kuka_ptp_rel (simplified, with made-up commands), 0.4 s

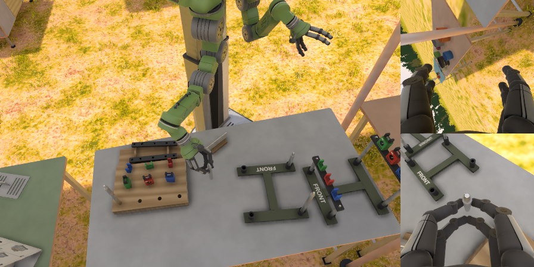R joints 72 -20 80 50 78 -120 64, 361 -576 147, 63 4 -78, 6 -100 0, 9, tips 18 -12 145, 18 13 145, -18 4 142, -18 -6 142. L joints -25 -45 58 133 100 128 143, 406 194 283, 73 26 -63, -66 3 -75, 126, tips 18 74 147, 18 -74 147, -18 -74 147, -18 74 147. Torso joints 717. Base. Camera 747 -938 1139, -43 39 -81, 76 65 -9

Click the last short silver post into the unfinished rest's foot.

R: PTP_REL {A1 -9.14, A2 -0.04, A3 0.58, A4 -2.34, A5 3.97, A6 -4.67, A7 -3.76}
R: GRIP(0.0)
L: PTP_REL {A1 0.04, A2 0.01, A3 -0.02, A4 0.02, A5 0.05, A6 -0.02, A7 -0.01}
